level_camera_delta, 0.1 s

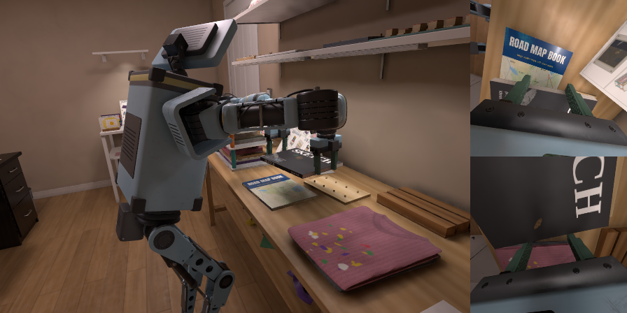R 308 373 922, 2 100 -4, 88 1 48, 70. L 168 375 1175, -2 100 4, 88 -1 48, 70. Base. Camera 535, -2 31 95, 100 7 0

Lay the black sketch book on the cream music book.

R495497508503499501500 L502497490497500498501 B501531521
